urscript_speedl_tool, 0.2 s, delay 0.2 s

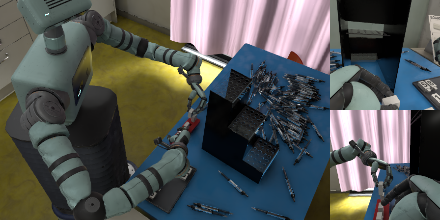R 27 940 689, -40 63 67, 79 -14 60, 19, tips 12 17 104, 13 62 105, 5 36 62. L 102 972 825, -44 63 -64, -83 -1 56, 9, tips 13 -28 104, 18 -49 105, 3 -49 105. Base. Camera 1081, -1 76 65, 100 1 0

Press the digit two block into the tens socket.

speedl(in_tool([-0.002, 0.000, -0.001, 0.41, -0.05, -0.11]), a=5) # right
rq_move(193) # right
set_thumb([0.000, 0.000, 0.000]) # right
set_index([0.000, 0.000, 0.000]) # right
set_middle([0.000, 0.000, 0.000]) # right
speedl(in_tool([-0.005, -0.004, 0.003, 0.00, 0.00, 0.00]), a=5) # left
rq_move(255) # left
set_thumb([0.000, 0.000, 0.000]) # left
set_index([0.000, 0.000, 0.000]) # left
set_middle([0.000, 0.000, 0.000]) # left
set_base([0.000, 0.000, 0.00])
